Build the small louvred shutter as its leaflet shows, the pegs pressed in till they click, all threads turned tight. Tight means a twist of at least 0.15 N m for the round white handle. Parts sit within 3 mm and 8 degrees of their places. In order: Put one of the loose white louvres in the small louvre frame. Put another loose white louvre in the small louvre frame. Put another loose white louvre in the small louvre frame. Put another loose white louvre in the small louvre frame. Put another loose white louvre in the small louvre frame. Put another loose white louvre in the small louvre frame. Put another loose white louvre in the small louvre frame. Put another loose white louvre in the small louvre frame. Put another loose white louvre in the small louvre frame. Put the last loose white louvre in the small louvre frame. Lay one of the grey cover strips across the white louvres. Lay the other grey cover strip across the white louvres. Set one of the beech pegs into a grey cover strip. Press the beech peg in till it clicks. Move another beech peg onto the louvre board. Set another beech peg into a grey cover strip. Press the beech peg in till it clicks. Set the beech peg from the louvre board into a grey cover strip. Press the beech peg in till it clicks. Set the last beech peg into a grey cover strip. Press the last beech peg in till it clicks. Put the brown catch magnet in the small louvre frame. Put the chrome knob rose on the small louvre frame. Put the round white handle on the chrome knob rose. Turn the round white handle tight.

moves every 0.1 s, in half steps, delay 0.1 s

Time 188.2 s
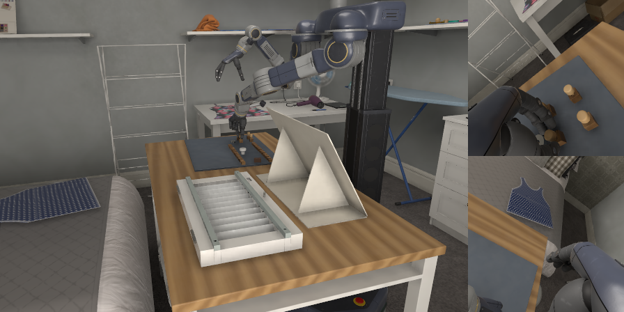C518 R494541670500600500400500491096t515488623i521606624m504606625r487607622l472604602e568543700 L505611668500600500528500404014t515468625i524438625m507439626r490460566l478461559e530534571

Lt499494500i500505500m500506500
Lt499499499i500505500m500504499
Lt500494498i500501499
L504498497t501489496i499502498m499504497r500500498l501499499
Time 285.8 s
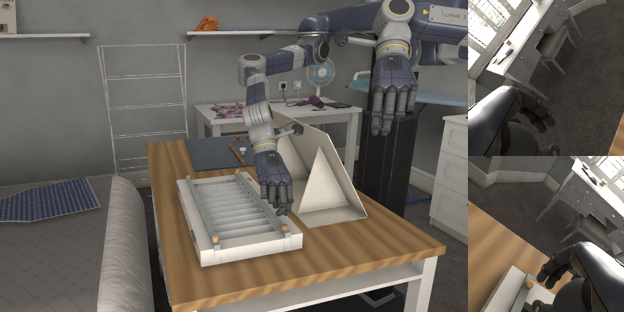C518 R525595439500600500527500404022t515529624i524566626m506566626r490540566l478539559e514520538 L571541415500600500529500596021t514471624i524435626m506435625r490460566l479461560e655500423

R502488502
hold
R500500502
hold
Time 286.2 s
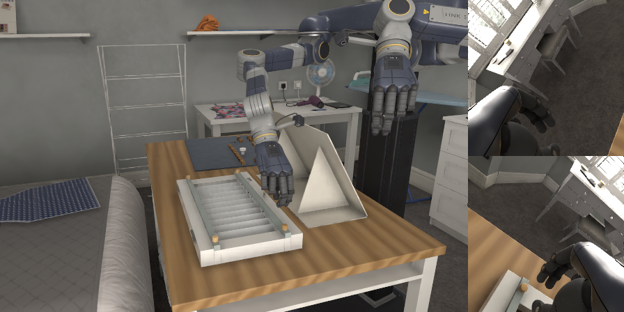C518 R525591439500600501527501404022t515529624i524565625m506566626r490540566l478539559e513518538 L571541415500600500529500596021t514471624i524435626m506435625r490460566l479461560e655500423

Rt500495501i499506502m500496497
Rt500483502i498519503m499484485
Rt501472501i496528501m499479468
Rt501470499i496531497m500484458
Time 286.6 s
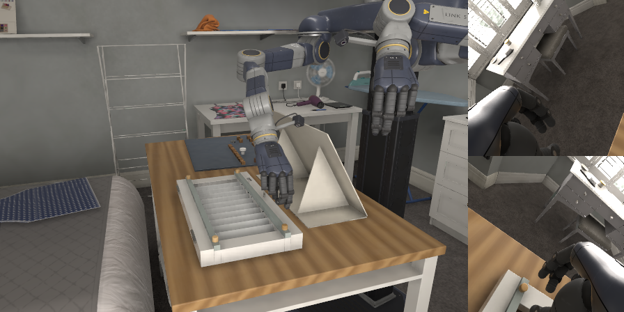C518 R525591439500600501527501404034t515517626i522579628m506553615r490540566l478539559e513518538 L571541415500600500529500596021t514471624i524435626m506435625r490460566l479461560e656500423

Rt500476497i494521496
Ri495510497
Rt500494498m500500495
Rm500501496
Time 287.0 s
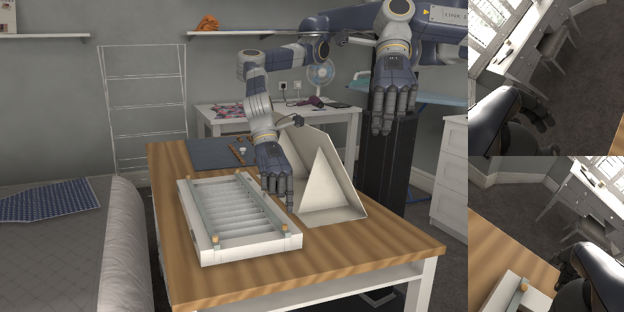C518 R525591439500600501527501404069t515489623i516605624m506542578r490540566l478539559e513518538 L571541415500600500529500596021t514471624i524435626m506435625r490460566l479461560e656500423

R499498508t500507501i500496501
R487500536500492500500t500515501i500489501
R474500570500484500500t500515498i500488501
R462502600500478500500t500512492i500487494
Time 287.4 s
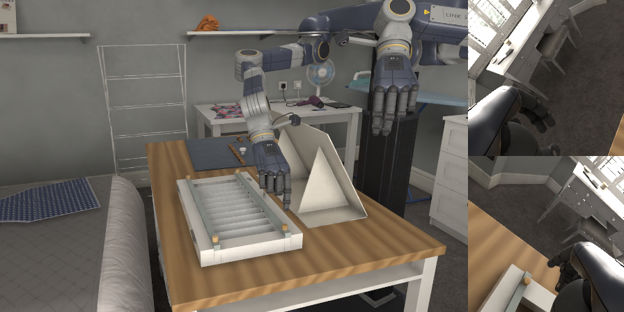C518 R523591444500600501531501405056t515499624i515596625m506543575r490540566l478539559e511518541 L572541415500600500529500596021t514471624i524435626m506435625r490460566l479461560e655500423

R457504619500472500500t501512485i500487487
R455504626500470500500t501510486i501488484
R455504626500470500500t501510491i501490489
R457504625502470498500t500505496i500497495
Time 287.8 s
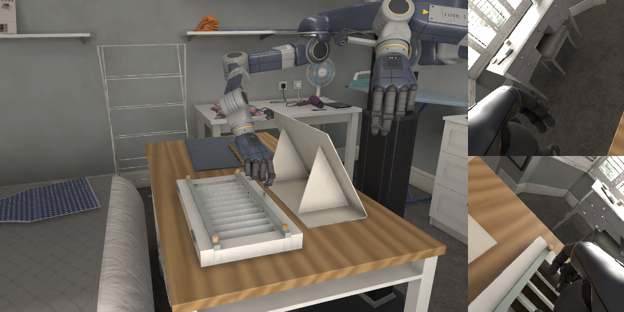C518 R514592470499600500550500413031t516515609i516578610m506543575r490540566l478539559e501520562 L571541415500600500529500596021t514471624i524435626m506435625r490460566l479461560e655500423

R464506626502468498500i500497498
R470506630502468500500t500501499e500518595
R477506633502468500500t500504499i501495499m500500498r500500499l501500499
R487506635502468498500t500501500i500499500m500500499r501500500l501500500
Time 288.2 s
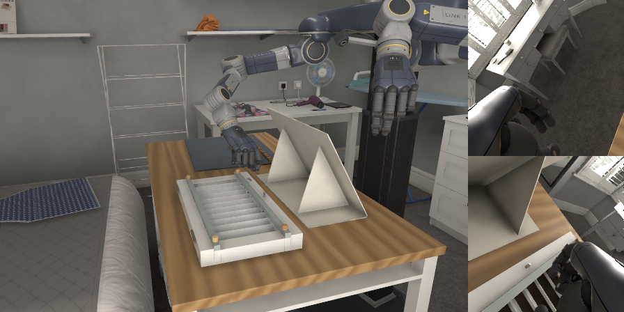C518 R506593501499600500571500429024t516520606i517573607m506543574r490540566l479539559e500524591 L571541415500600500529500596021t514471624i524435626m506435625r490460566l479461560e656500423

R495504634502468498500t500504499i500496499m500500498r500500499l500500499
R505504635502468500500t500499500i500501501m500500501r500500501l500500501
R515506633502468500500
R523506632502468500500
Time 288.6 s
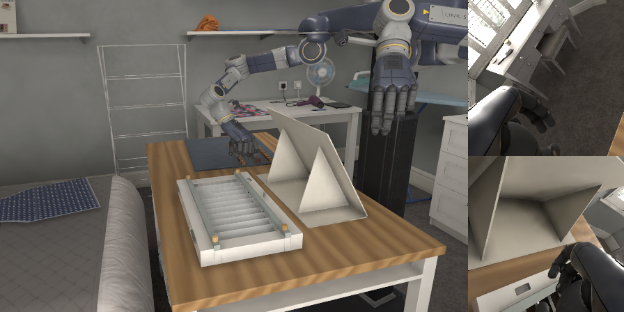C518 R506594527499600499584500446021t516521606i517572607m506543573r490540566l479539559e503524606 L571541415500600500529500596021t514471624i524435626m506435625r490460566l479461560e656500423

R529504631502470500500
R535506630502470500500
R539506628502470498500
R541506628502470498500
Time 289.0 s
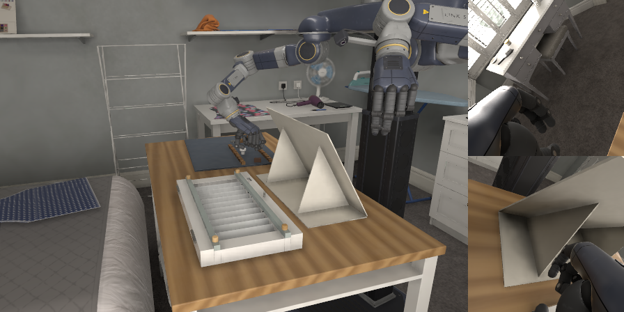C518 R513595555499600499594500466023t516520606i517573608m506543574r490540566l479539559e512521625 L571541415500600500529500596021t514471624i524435626m506435625r490460566l479461560e656500423

R541508628502470500500
R534524622502470500500e556488555
R524542610504470499500e544500536
R514550581502476498500
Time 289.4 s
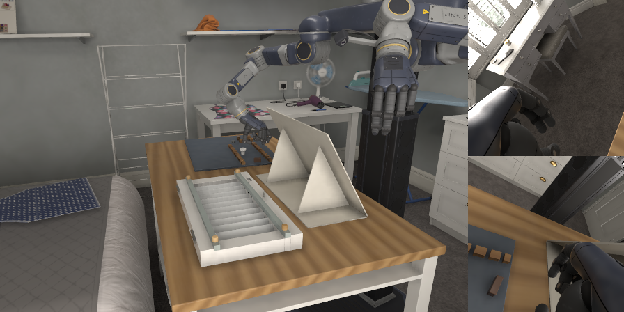C518 R521599581499600499599501488023t516520606i517573608m506543574r490540566l479539559e526517640 L571540415500600500529500596021t514471624i524435626m506435625r490460566l479461560e655500423

R503546552502482498500
R499528524
hold
R502500502
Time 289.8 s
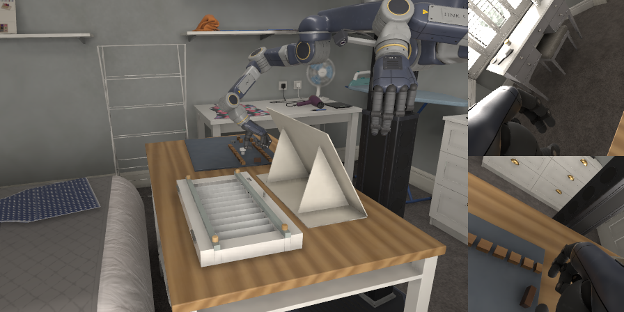C518 R522607591500600499600500499023t516520606i517573608m506543574r490540566l479539559e529519643 L571541415500600500529500596021t514471624i524435626m506435625r490460566l479461560e655500423

hold
R502502502
R500518502
R500536502500498502500
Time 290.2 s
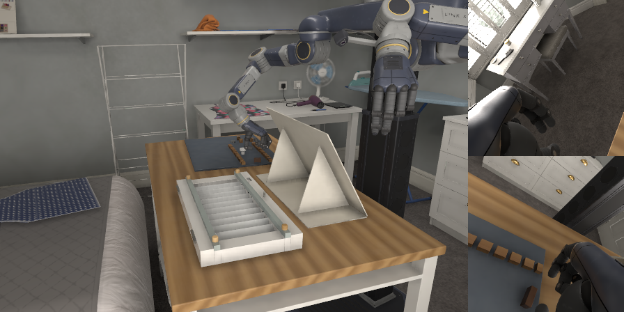C518 R522608591500600500600500499023t516520606i517573608m506543574r490540566l479539559e529519643 L571540415500600500529500596021t514471624i524435626m506435625r490460566l479461560e655500423

R502544502
R503544504
R503534504500500500500
R502522500
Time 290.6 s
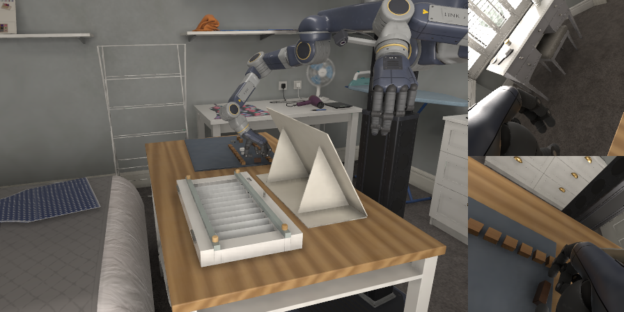C518 R522618591500600500600500500023t516520606i517573608m506543574r490540566l479539559e528524641 L571541415500600500529500596021t514471624i524435626m506435625r490460566l479461560e655500423

R502512500
hold
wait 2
Rt501505500i500495500
hold
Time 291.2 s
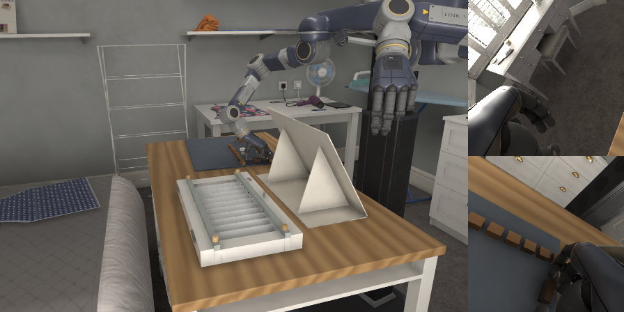C518 R522620591500600500600500500023t516520606i517573608m506543574r490540566l479539559e528526640 L571541415500600500529500596021t514471624i524435626m506435625r490460566l479461560e655500423

Ri501495500
Rt500502500i500495500
Rt500502500i500495500
Rt500499500i500499499
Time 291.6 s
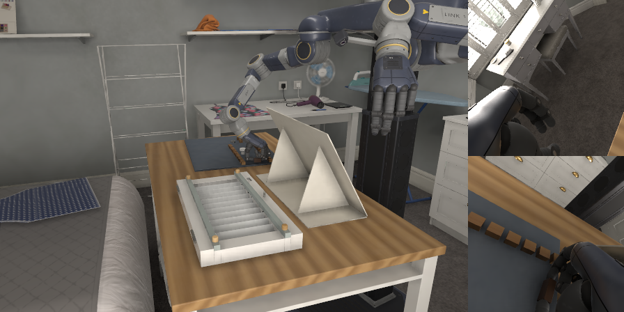C518 R522620591500600500600500500015t517525607i517567608m506543574r490540566l479539559e528526640 L571541415500600500529500596021t514471624i524435626m506435625r490460566l479461560e655500423

Rt500501499i501497498m500500498r500500498l500500498
Rt500504498i501496497m500500497r500500497l501500497
R500482502m500500497r500500497
R500450500t501505499i501494499m500500497r500500497l501501497
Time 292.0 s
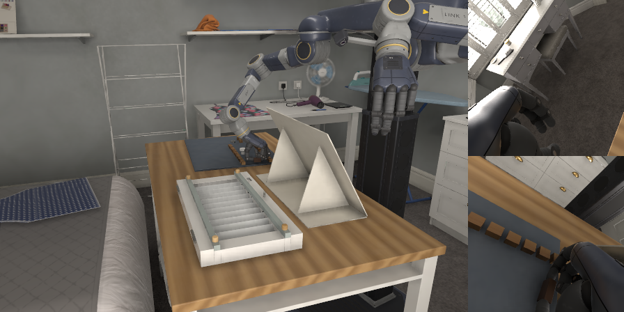C518 R522619591500600500600500500015t517525606i518567607m506543572r490540564l479539557e528526640 L571541415500600500529500596021t514471624i524435626m506435625r490460566l479461560e655500423

R494426489500490500500m500500497r500500497e492464503
R483418468500474500500t500504499i501493498m500500497r500500497l500500498
R470436448500462500500m500500497r500500497l500500498
R462468435500454500500
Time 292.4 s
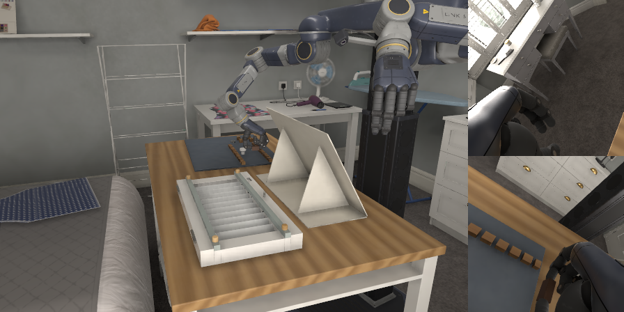C518 R519604587499600500599501513014t518526607i518566608m506543568r490540560l479540554e525518640 L571540416500600500529500596021t514471624i524435626m506435625r490460566l479461560e655500423

R459490429500450500500m500500497r500501497l500501498
R461498429500448500500
R464498432500448500500m501500497
R466498432500448500500m500501498r499501499l500501499
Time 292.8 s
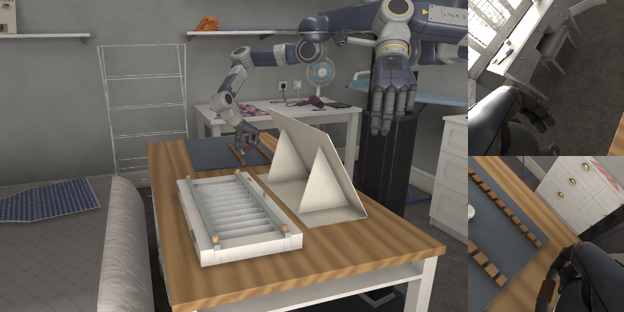C518 R509601571500600500587500549014t518526607i518566608m506543565r490541557l479541552e509517622 L571541415500600500529500596021t514471624i524435626m506435625r490460566l479461560e655500423

R470498432500448500500
R474498431500448500500
R482498432500448502500r500501499
R492498432498448502500
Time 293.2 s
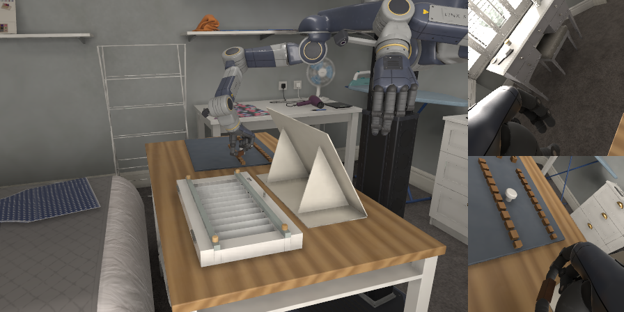C518 R503601556501600500560499580015t518526607i518566608m506544563r490542557l478541551e500517601 L571541415500600500529500596021t514471624i524435626m506435625r490460566l479461560e656500423

R505498435498448502500
R517498435500450500500
R529500435500450500500
R535502436498448502500e507506422
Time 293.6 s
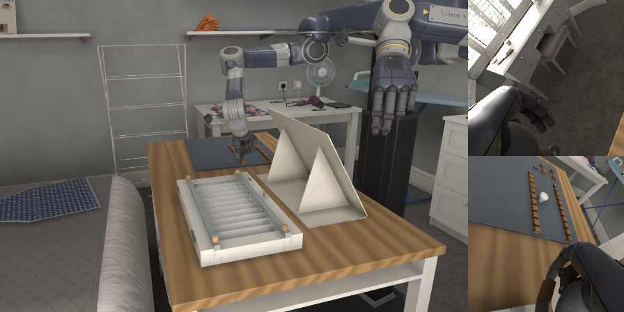C518 R504601540501600500525500597015t518526607i518566608m506544563r490542556l478541551e498516582 L571541415500600500529500596021t514471624i524435626m506435625r490460566l479461560e656500423

R534508439498448500500e512512426
R526520440500450500500
R513526450500456500500
R503526463498466500500
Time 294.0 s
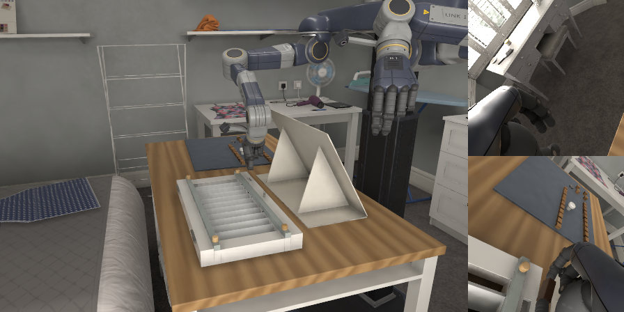C518 R511604526500600501486499599015t518526607i518566608m506544563r490542556l478541551e500518565 L571541415500600500529500596021t514471624i524435626m506435625r490460566l479461560e656500423

R499520478498478500500
hold
hold
hold
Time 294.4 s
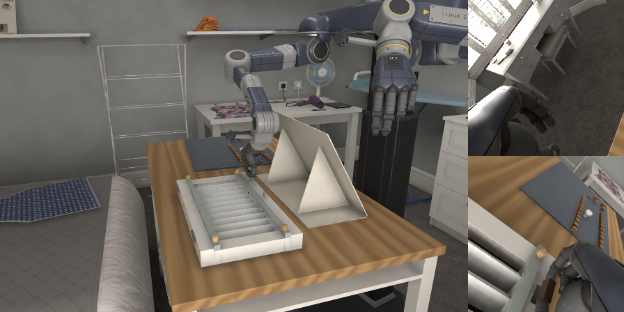C518 R510608522500600500473500596015t518526607i518566608m506544563r490542556l478541551e502519559 L571541415500600500529500596021t514471624i524435626m506435625r490460566l479461560e656500423

R500500502
R500500502497500496500
R498500502496500486500
R499500504495500480500
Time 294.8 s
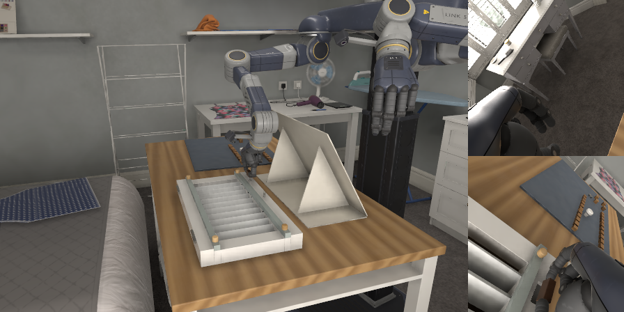C518 R510608522503600499473502596015t518526607i518566608m506544563r490542556l478541551e502519559 L571541415500600500529500596021t514471624i524435626m506435625r490460566l479461560e656500423

R499502504495498480500
R499502504495498480500
R498502502495500479500
R498504502495500479500
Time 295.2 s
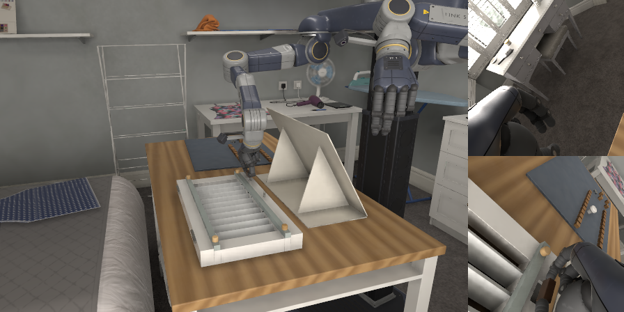C518 R510608522518598496473509596015t518526607i518566608m506544563r490542556l478541551e501520564 L571541415500600500529500596021t514471624i524435626m506435625r490460566l479461560e656500423

R499504504495498480500
R501502504496498484500
R500504502497500490500
R500506502499500494500
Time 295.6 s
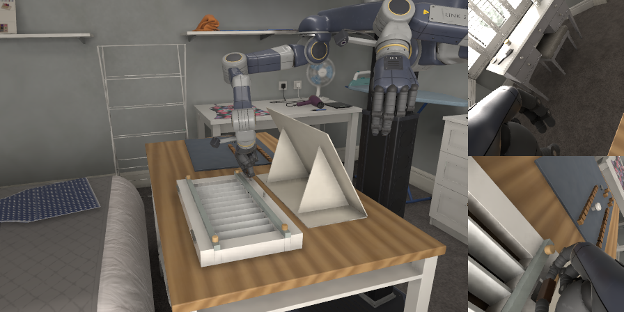C518 R511609522532594492474517595015t518526607i518566608m506544563r490542556l478541551e500522568 L571541415500600500529500596021t514471624i524435626m506435625r490460566l479461560e656500423

R500510502
R501510504
R495504507
R493502505507500505500
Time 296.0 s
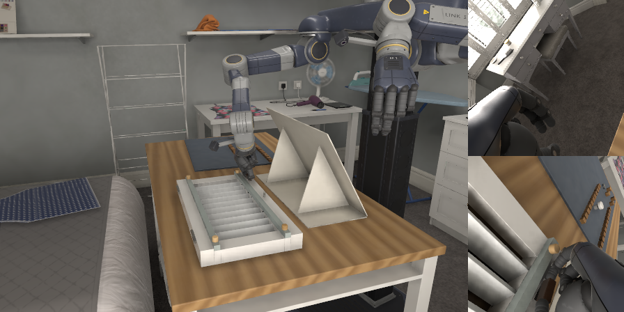C518 R510611522533594493474517595015t518526607i518566608m506544563r490542556l478541551e501523568 L571541415500600500529500596021t514471624i524435626m506435625r490460566l479461560e656500423

R498502502518498510500
R502502502519498518500
R502502502508504527500
R503502504498506531500
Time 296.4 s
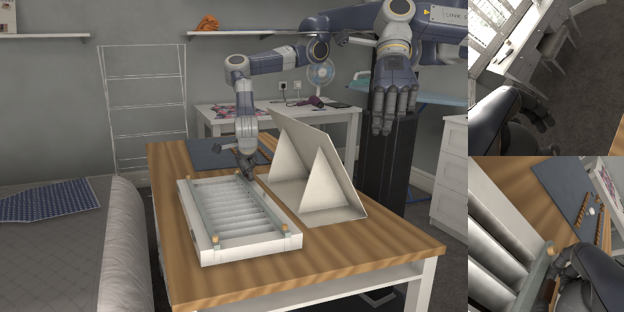C518 R510612522524597503473504596015t517526607i517566608m506544563r490542556l478541551e502523562 L571541415500600500529500596021t514471624i524435626m506435625r490460566l479461560e656500423

R505500503494504529500
R505502503495502521500
R505502503496500513500
hold
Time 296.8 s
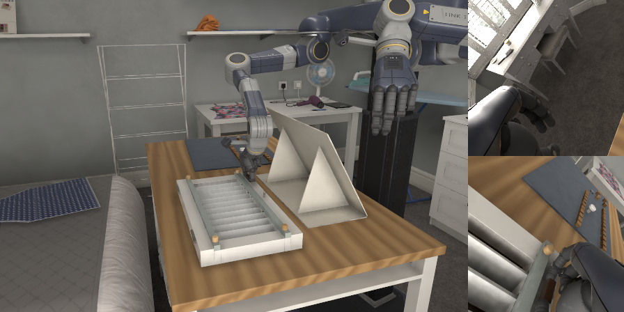C518 R510612522505600499475502597015t517526607i518566608m506544563r490542556l478541551e502522560 L571541415500600500529500596021t514471624i524435626m506435625r490460566l479461560e655500423

hold
hold
Rt500502499i500497499
Rt500501500i500499500
Rt500498500i500502500
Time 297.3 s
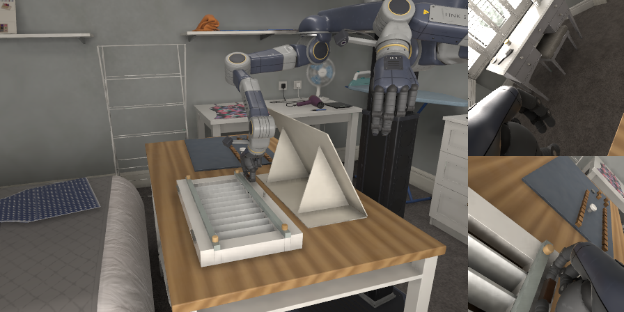C518 R510612522504600498474502597015t517526607i517566608m506544563r490542556l478541551e502521560 L571541415500600500529500596021t514471624i524435626m506435625r490460566l479461560e656500423

Rt500497500i500503500
Rt500496500i500504500
Rt499497500
Rt499499500
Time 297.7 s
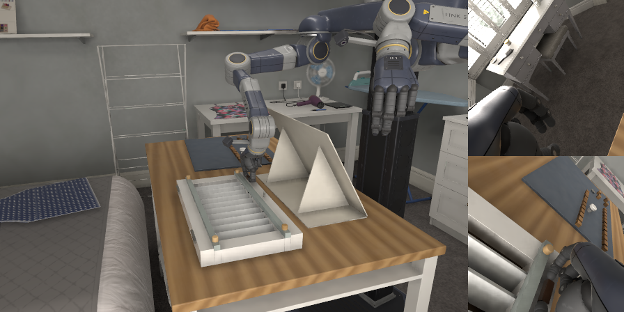C518 R510612522504600499474502597020t517522607i517570608m506544563r490542556l478541551e502521560 L571541415500600500529500596021t514471624i524435626m506435625r490460566l479461560e656500423

Ri500502500
R500484502i499502500
R501454504
R488440530m500499505r500498503l500499503
R470452575m500499507r500498506
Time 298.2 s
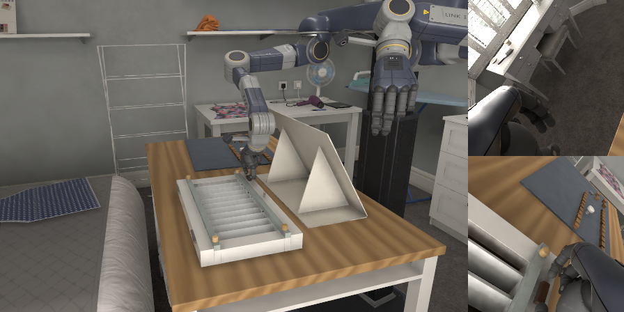C518 R510608522504600499474502597022t517521607i517572608m506544563r490542556l478541551e502519561 L571541415500600500529500596021t514471624i524435626m506435625r490460566l479461560e656500423

R457470609m500499507r500500505l501497504
R451486624500500502500t500501500i500499500m500500506r500500503l501499504e488470611
R452494628r500500502l501499504e496472616
R456496628t500501499r500500502l500501503
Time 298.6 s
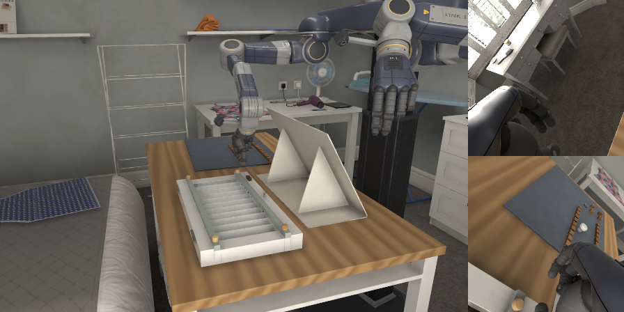C518 R501600543503600498474503597021t516522607i517572608m506543571r490541562l479539556e498510582 L571541415500600500529500596021t514471624i524435626m506435625r490460566l479461560e656500423

R462494627m500500501r500500502l500500502
R470494630502500502500r500500502
R479494632
R487494635r500500501e550472606
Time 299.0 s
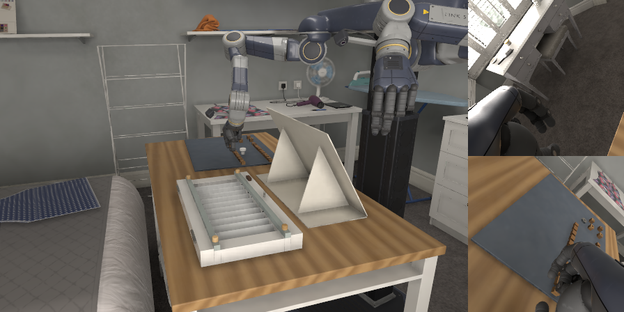C518 R493599572503600499474502597020t516523606i517571608m506543574r490541565l479539559e502501606 L571541415500600500529500596021t514471624i524435626m506435625r490460566l479461560e656500423

R493494634e565488614
R499496635500498502500e581498614
R505496635e592496604
R511494634502500502500e600494593
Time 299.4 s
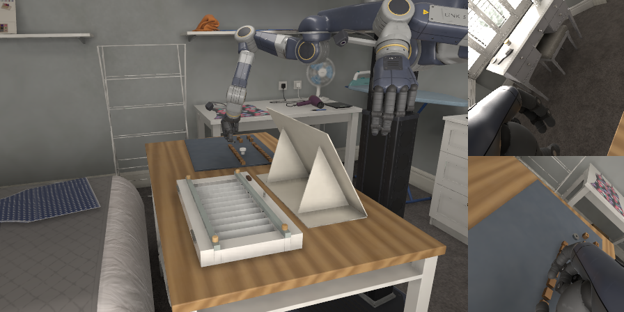C518 R491598606502600499473502596020t516523606i517571608m506543574r490541565l479539559e522497637 L571541415500600500529500596021t514471624i524435626m506435625r490460566l479461560e656500423

R513494635e597486571
R515494633
R515494633500500502500
R517494633
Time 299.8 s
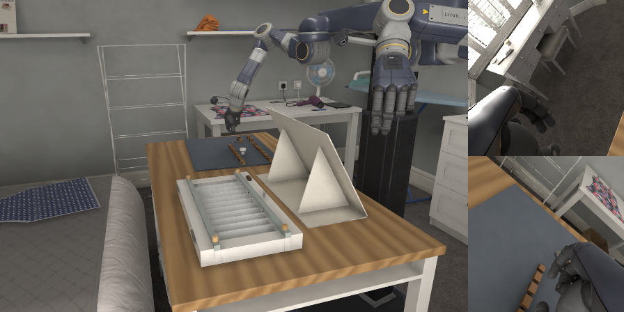C518 R494598632502600499473501596020t516523606i517571608m506543574r490541565l479539559e538493648 L571540415500600500529500596021t514471624i524435626m506435625r490460566l479461560e655500423

R515508629500500502500
R509530622
R504546598502500502500
R501550564
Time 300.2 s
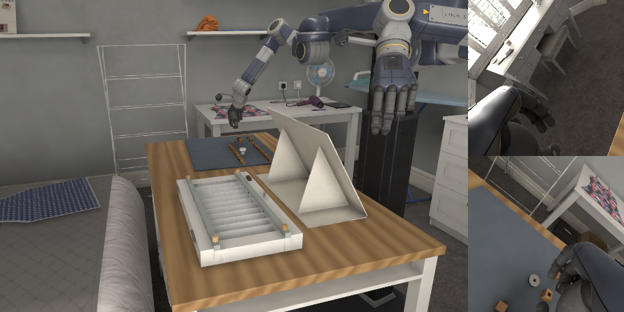C518 R496600660501600499473501596020t516523606i517571608m506543574r490541565l479539559e552490652 L571540415500600500529500596021t514471624i524435626m506435625r490460566l479461560e655500423

R499538533
R499518510500500502500
hold
hold
